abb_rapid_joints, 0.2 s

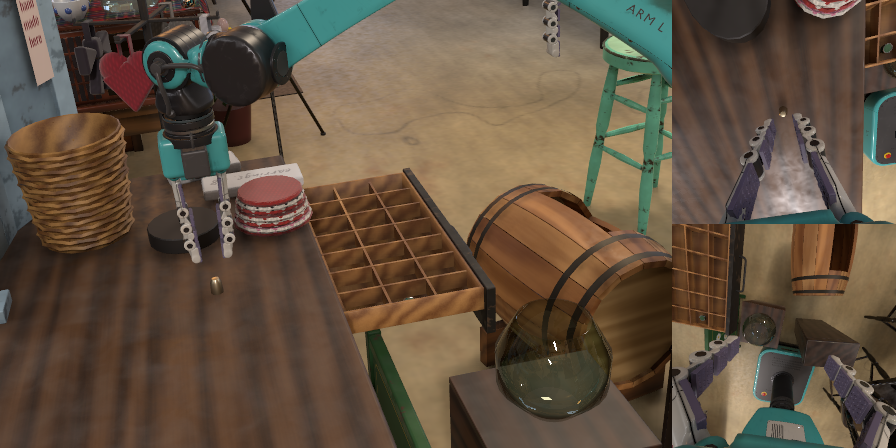R joints -28 41 109 0 90 28, 601 120 883, 0 0 -100, 0 -100 0, 116. L joints 53 59 119 0 90 -53, 444 736 746, 0 0 -100, 0 -100 0, 28. Torso joints 36. Camera -592 728 1285, 88 -14 -46, -20 -98 -9
T_ROB_R: MoveAbsJ [-27.5,41.0,109.4,0.0,89.9,27.5], vmax, fine, tool0;
T_ROB_R: g_MoveTo 116.0;
T_ROB_L: MoveAbsJ [53.5,59.5,118.8,0.1,89.7,-53.4], vmax, fine, tool0;
T_ROB_L: g_MoveTo 27.5;
Set_torso [35.8];

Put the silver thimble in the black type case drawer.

T_ROB_L: MoveAbsJ [53.5,60.3,119.6,0.1,89.8,-53.5], vmax, fine, tool0;
T_ROB_L: g_MoveTo 40.5;
